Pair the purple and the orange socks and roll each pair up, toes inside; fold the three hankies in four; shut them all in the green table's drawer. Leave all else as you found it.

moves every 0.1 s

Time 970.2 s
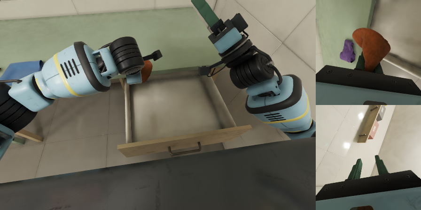C558 R515533345434454560462452421039e605593270 L469597351492581558512559420017e404562287 E492558

R505515527471496511500
R506518527471498510500e510480510
R507521525471499509500e509482508
R507524522471500508500e509481507
R508527520472501507500e510481506
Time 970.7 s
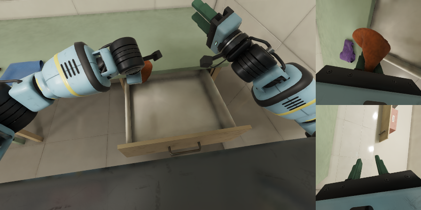C558 R518544358440480577476413458039e611583276 L469597351492581558512559420017e404562287 E492558

R509528517473501506500e509482506
R510529514473502505500
R510527510475503504500
R511526507476504504500
R511526505478504503500
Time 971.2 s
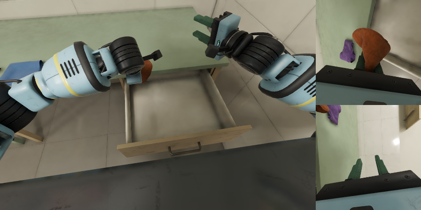C558 R524558364445512582484401504039e615574278 L469596351492581558512559420017e404562287 E492558

R511524503480504503500e507485501
R511523501481504503500
R510520499482504502500
R509519498484503501500
R508515498487503501500e505490500
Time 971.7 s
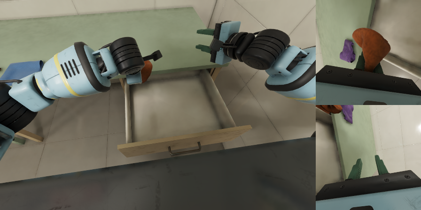C558 R530570364449536578490407537039e618568278 L469597351492581558512559420017e404562287 E492558

R507512497489503501500e504491500
R506510497491502501500e503494500
R505508497493502501500e503496499
R504506498495502501500
R502503499497501500500
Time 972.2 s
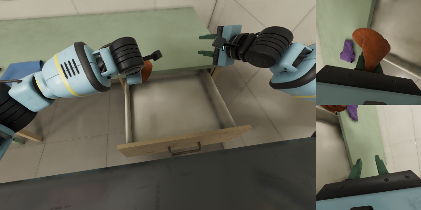C558 R533574363452546575493413549039e619565278 L469597351492581558512559420017e404562287 E492558

hold
hold
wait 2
R500504500 L500504500e501506500
R500511500e499514500 L500512500500501501500e503520499
R500520500499500500500e498524500 L500520499e504534498
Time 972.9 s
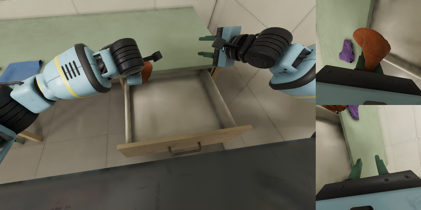C558 R533575362452546574493413550039e619566277 L469598351492581558511558420017e404564286 E492558

R500525500e498528500 L500524500e504539498
R500525500e499528500 L500524500e504538498
R500523500e499526500 L500522500e504534499
R500519500e500523501 L500520500e503530500
R500519500e500523501 L500519501e503530500
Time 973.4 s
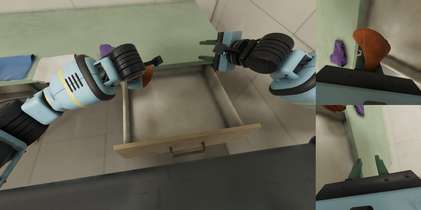C558 R533577359452547574493414550039e619569274 L469599347492581558511558419017e407572282 E492558

R500520500e500524501 L500519501e504530499
R500520500e499524500 L500519500e504530499
R500518500e499523501 L500518500e504529499
R500512500501500500500e500521502 L500513500e505527500
Re500514502 L500505501e505520500
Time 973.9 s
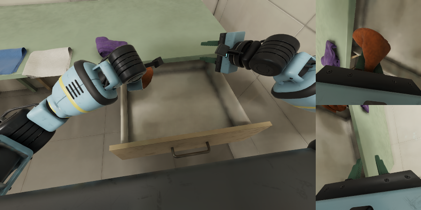C558 R533575356452547574493414550039e619570271 L470597344492581558511558419017e409577279 E492558

hold
hold
hold
L500502500501500500500
hold
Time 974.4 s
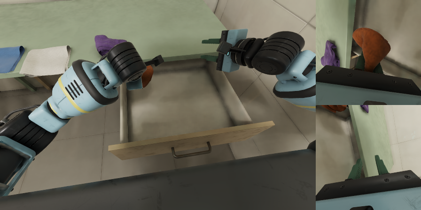C558 R534573356452546574493413549039e619570271 L470596344492581558511559420017e410578278 E492558

R500501500
hold
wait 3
L500501501501500501500
L500511507502499503500
L501521514503498504500
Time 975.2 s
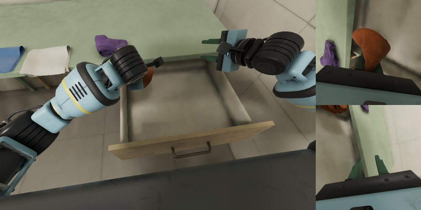C558 R534573356452546574493413550039e619570272 L470599346489580559511560421017e411578278 E492558

L502527517503497505500
L501526517504497505500
L501526516504497505500
L500526516504497504500
L500526516504497504500
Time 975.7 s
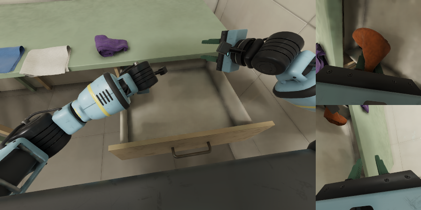C558 R534574356452546574493413550039e619570271 L470612354480576562511565424017e418581278 E492558

L499526515504497505500
L500525515503497505500
L500526515502497504500
L500526515501497504500
L499524513501498503500
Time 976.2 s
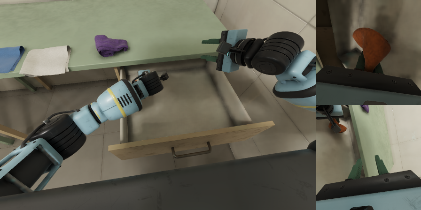C558 R534574356452547574493413550039e619570271 L470628363469572563510568427017e427583278 E492558

L499514508501499502500
hold
hold
hold
L500500500
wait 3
L500502501
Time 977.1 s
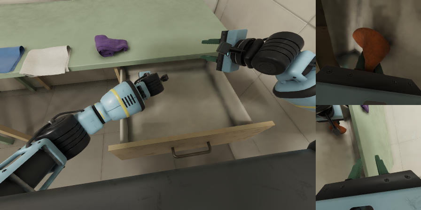C558 R534574356452546574493413550039e619570271 L469630364468571563510568428017e430583278 E492558

L500504501
L500505501
L500505501
L500506501
L500506501
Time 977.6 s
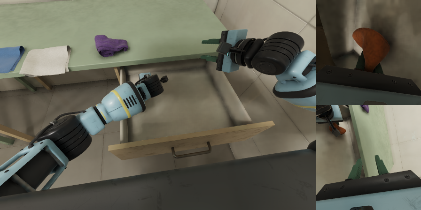C558 R534574356452546574493413550039e619570271 L469633365468571563510568428017e431584278 E492558

L500505501
L501505502
L500506502
L500505501
L500505501
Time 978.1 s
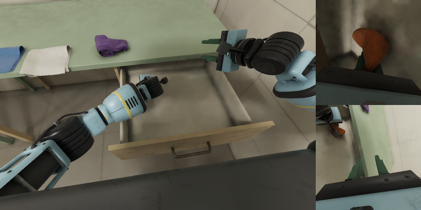C558 R534574356452546574493413550039e619570272 L469636366468571563510568428017e433584278 E492558

L500506501
L500500500
hold
hold
hold
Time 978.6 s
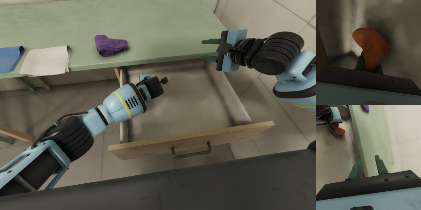C558 R534574356452546574493413550039e619570271 L469636366469571563510568428017e433584278 E492558

hold
hold
L500499500501500501509
L500498500500500500510
L500498499499500500505
L500499498499500500506
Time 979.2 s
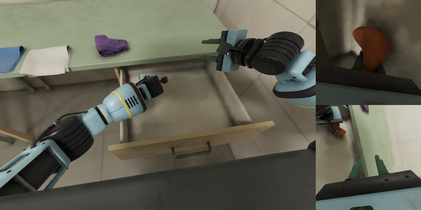C558 R534574356452546574493413550039e619570271 L469635366468571562510568427026e433584278 E492558

L501498499
L501497499500500500516
L501496499
L500496499500500500524
L500496498
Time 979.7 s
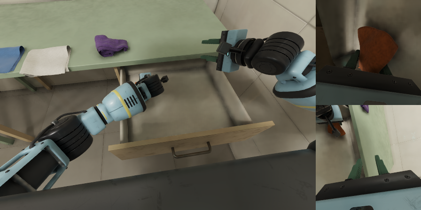C558 R534574356452546574493413550039e619570271 L470633365468571563510568428049e432584278 E492558

L500498496500501500503
L501496496
L501496494
L502495491
L502495488500500499504
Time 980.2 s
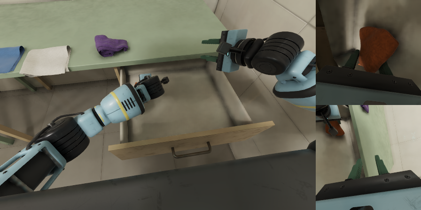C558 R534574356452546574493413550039e619570271 L470631361469571563510568428056e429585277 E492558

L503495487
L502495487
L502493487499501499500
L502491488
L502489488499501499500
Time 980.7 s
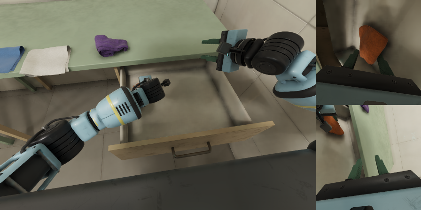C558 R534574356452546574493413550039e619570271 L472627355471572563510568427056e425587275 E492558

L502488487499501499504
L502487486498501499500
L501487487498501499500
L500491492
hold
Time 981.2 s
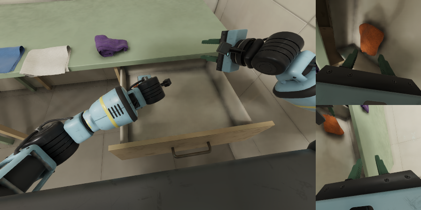C558 R534574356452546574493413550039e619570271 L472621348474574562510566425060e421587275 E492558

hold
hold
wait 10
L497482499500498495503
L494464497501496490507e486492504
L491456497501494488500
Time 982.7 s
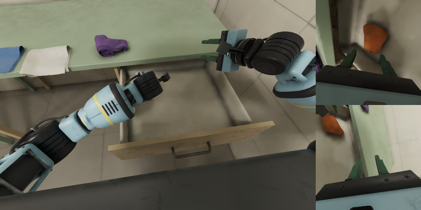C558 R533573356452546574493413550039e619570271 L471613348477576561517565426067e419585275 E492558

L490460496500494488503
L490463497500494488500
L491468498501494488505
L490471499500491489500
L488474500500488489505
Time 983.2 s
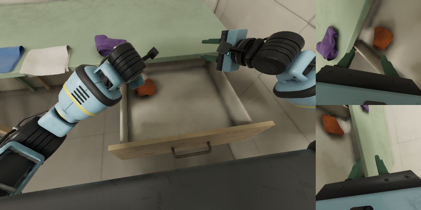C558 R534573356452546574493413550039e619570271 L467596347487579560537560430075e414582276 E492558

L487475504500487489500
L486475507499487489505
L484475509499486489500
L484477511500486489505
L483479514500486489500
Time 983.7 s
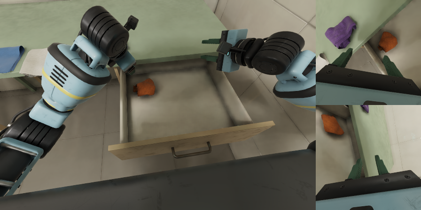C558 R534573356452546574493413550039e619570271 L458581350489582556568547444090e415579279 E492558

L483482515500487490505
L483484516500487490500
L484487517500486489505
L485491517499486489500
L485494517499486489500
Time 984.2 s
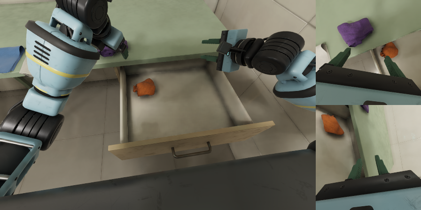C558 R534573356452546574493413550039e619570271 L449573359492585553588531464100e417574282 E492558

L485497517500486490500
L485500518499485491505
L485501519499485491500
L485501521499485491500
L485502522498485492500
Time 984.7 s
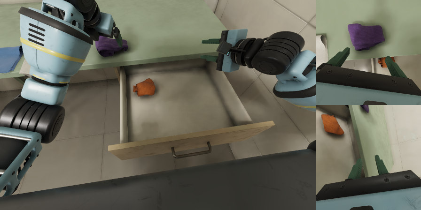C558 R534573356452546574493413550039e619570271 L441573369493587549598514489105e419570285 E492558

L486501523498485492505
L486503524499485491500
L487504523499486492500
L491502515499491495500
L497500505
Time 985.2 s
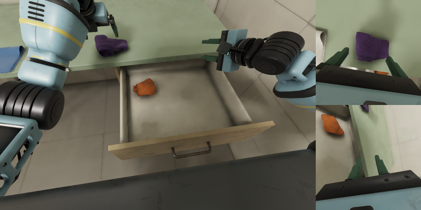C558 R534573356452546574493413550039e619570271 L434574380494589544599500514110e423560289 E492558

hold
hold
R489511502494502498497
R478522502488504495494
R472526503485504493500
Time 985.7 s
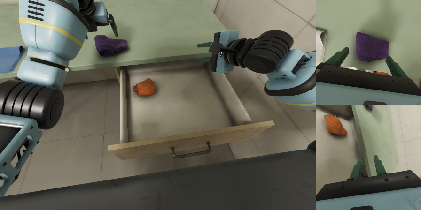C558 R529578356456554571492418557033e614572277 L434574380494589545599500514110e423560289 E492558

R473526502485504493496
R473526502485504494500
R473526502485504494496
R473525502484505494500
R475523501486504494500
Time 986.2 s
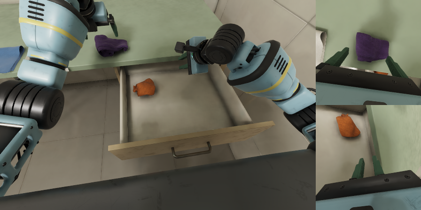C558 R515592357468577555489439578025e594576291 L434574380494589545599500514110e423560289 E492558

R485514500491502496500
R495505500
hold
hold
hold
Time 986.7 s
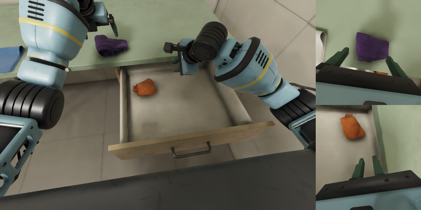C558 R511596357472582550488446583025e588576294 L434574380494589545599500514110e423560289 E492558

Re506490502
R500500500e511479505
Re512474507
Re511475506
Re509475506
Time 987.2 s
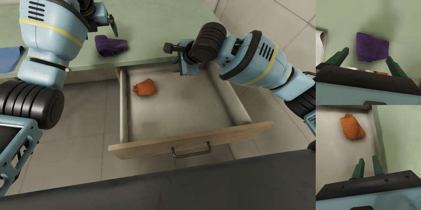C558 R511596358472582550488446583025e592566296 L434574380494589545599500514110e423560288 E492558

Re509474505
R500500500500500500500e506474505
R500500500e505474505
Re504476504
hold
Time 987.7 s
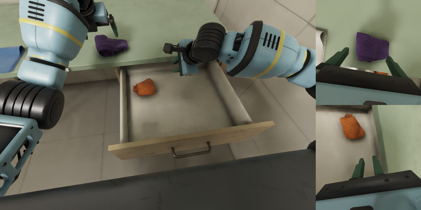C558 R511596358472582550488445583025e596553299 L434574380494589545599500514110e423560288 E492558

hold
hold
hold
R497514503499500499500e495503502
R494529505498501499500e490509503
R492535505497501499500
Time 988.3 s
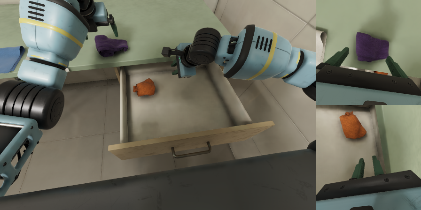C558 R509602359473583549489447584025e594554300 L434574380494589545599500514110e423560289 E492558

R491533504497500499500
R490531504498500498500
R490531504498501498500
R489530503497501499500
R488529503497501499500
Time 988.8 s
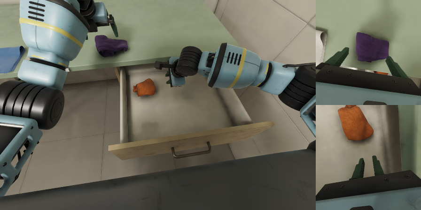C558 R504620361476586544488452587025e585561301 L434574380494589545599500514110e423560289 E492558

R488527503498500499500
R487526503
R485525502499500500500e482509502
R485523501
R491513501
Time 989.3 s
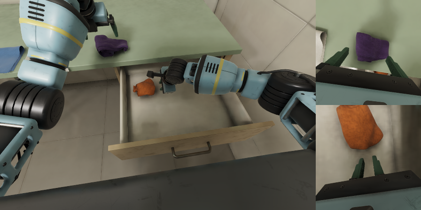C558 R497633362477588542488454588025e575567302 L434574380494589545599500514110e423560288 E492558

R497504500
R500500500
hold
hold
R498500500
R495500499
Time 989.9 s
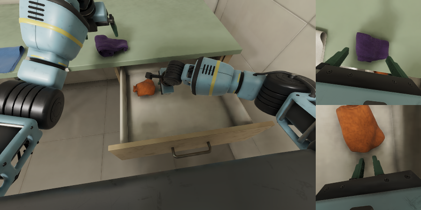C558 R496634362477588542488454588025e574568302 L434574380494589545599500514110e423560289 E492558

R494500499
R494500499
R494500500
R494500500
R495500499
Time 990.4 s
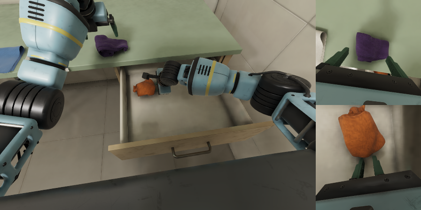C558 R492635362477588542488454588025e571568303 L434574380494589545599500514110e423560289 E492558

R494500499
R494500499
R494500499
R494500499
R494501499
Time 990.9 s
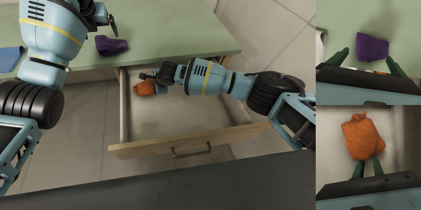C558 R489635361477588542488454588025e568569303 L434574380494589545599500514110e423560289 E492558

R495501500
R495500500
R494499499
R494500499
R494500499
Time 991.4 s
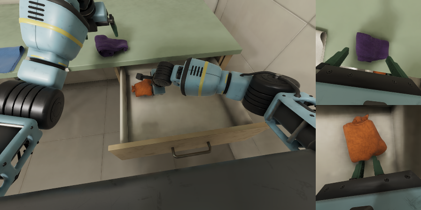C558 R486635361477588542488454588025e566569303 L434574380494589545599500514110e423560289 E492558

R494500499
R494500500
R495500500
R495500499
R494500499
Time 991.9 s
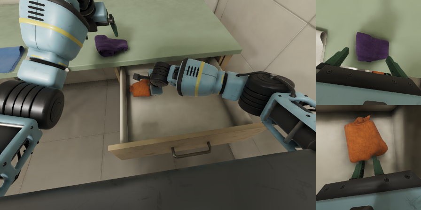C558 R483635360477588542488454588025e563569303 L434574380494589545599500514110e423560289 E492558

R494500499
R494500499
R494501499
R494501500
R494500500499500500500
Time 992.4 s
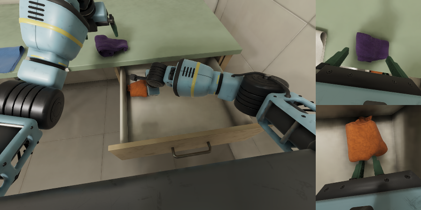C558 R480635360477588542488454588025e560570303 L434574380494589545599500514110e423560289 E492558

R494499499
R494500499
R495501499
R495500499
R494500499
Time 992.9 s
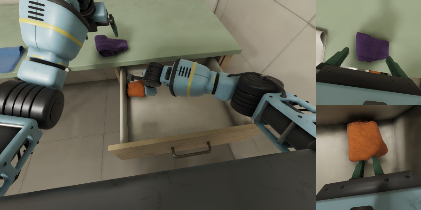C558 R477635360477588541488455589025e557570303 L434574380494589545599500514110e423560289 E492558

R494500500
hold
hold
R500500500
hold
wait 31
